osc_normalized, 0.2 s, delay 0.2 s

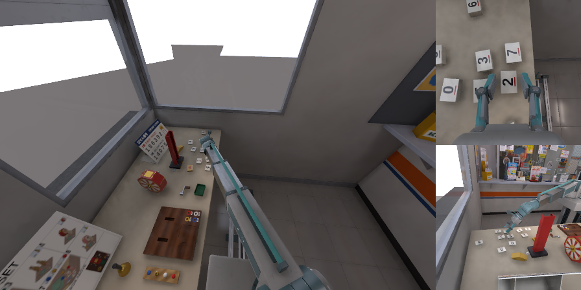R 869 331 800, 63 1 -78, 1 -100 0, 48. Camera 38 179 1597, 73 8 -68, 11 -99 0

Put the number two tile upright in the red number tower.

[0.002, 0.002, -0.003, 0.000, 0.000, 0.000, 0.00]
